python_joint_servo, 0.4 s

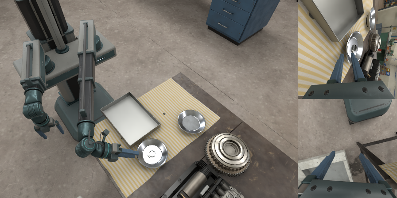R joints 20 2 5 0 -90 0, 433 -309 707, 0 1 -100, 34 94 0, 80. L joints -29 173 213 -51 -89 0, 831 -54 795, 39 67 -63, 31 55 78, 23. Torso joints 456. Camera 1132 -227 1673, -46 39 -79, 63 77 1
right.servo_j([0.350, 0.002, 0.005, 0.005, -1.576, -0.004])
right.gripper.move(0.080)
left.servo_j([-0.510, 0.173, 0.213, -0.893, -1.556, -0.003])
left.gripper.move(0.023)
torso.move(0.456)

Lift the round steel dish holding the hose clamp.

left.servo_j([-0.467, 0.174, 0.214, -0.802, -1.529, -0.035])
